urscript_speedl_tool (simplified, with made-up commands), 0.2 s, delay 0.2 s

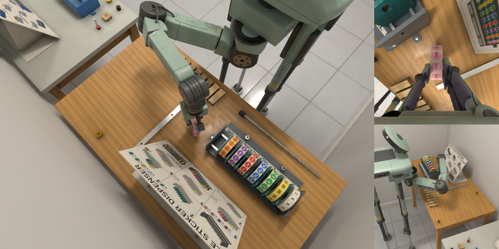R 1 816 308, 0 100 0, -96 0 -28, 25. Base. Camera 904, -3 94 34, 100 3 0

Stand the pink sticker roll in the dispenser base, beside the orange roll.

speedl(in_tool([0.000, 0.000, -0.052, 0.00, 0.00, 0.02]), a=5)
rq_move(253)
set_base([0.000, 0.000, 0.00])
